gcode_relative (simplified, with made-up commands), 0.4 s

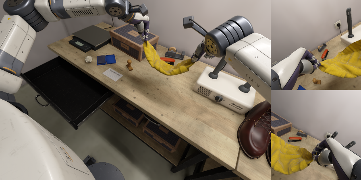R 660 -127 1204, 17 24 -96, 98 0 17, 0, tips 15 43 124, 23 53 125, 6 54 125, -10 43 56, -22 42 51. L 660 126 1204, 16 -14 -98, -99 0 -17, 0, tips 14 -45 124, 23 -48 125, 5 -51 126, -10 -43 56, -22 -42 51. Base. Camera 166 -186 1510, 52 37 -77, 61 -79 3

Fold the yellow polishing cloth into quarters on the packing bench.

T1 G91 G1 X0.7 Y-31.2 Z-16.7 A8.9 B0.7 C1.3 S0.0
T2 G91 G1 X0.2 Y23.5 Z-16.8 A-10.6 B0.6 C-1.4 S0.2
